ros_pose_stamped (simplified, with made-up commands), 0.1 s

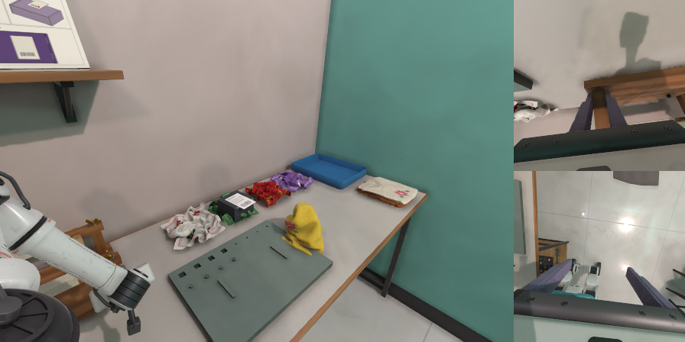R 416 -144 416, 0 0 -100, 0 -100 0, 128. L 157 701 42, -2 79 -61, -100 -3 0, 27. Base. Head 49 24. Camera 131 70 613, 60 68 -41, 75 -66 0
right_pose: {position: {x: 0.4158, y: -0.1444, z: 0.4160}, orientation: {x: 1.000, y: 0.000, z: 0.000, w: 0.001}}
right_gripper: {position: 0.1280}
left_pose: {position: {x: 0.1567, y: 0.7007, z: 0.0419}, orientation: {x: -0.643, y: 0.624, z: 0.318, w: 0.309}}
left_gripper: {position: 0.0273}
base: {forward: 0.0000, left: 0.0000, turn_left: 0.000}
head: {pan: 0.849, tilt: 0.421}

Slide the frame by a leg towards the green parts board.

right_pose: {position: {x: 0.4160, y: -0.1453, z: 0.4156}, orientation: {x: 1.000, y: 0.000, z: 0.000, w: 0.000}}
left_pose: {position: {x: 0.1567, y: 0.6916, z: 0.0410}, orientation: {x: -0.648, y: 0.623, z: 0.316, w: 0.304}}
left_gripper: {position: 0.0173}
base: {forward: -0.0001, left: 0.0002, turn_left: 0.001}
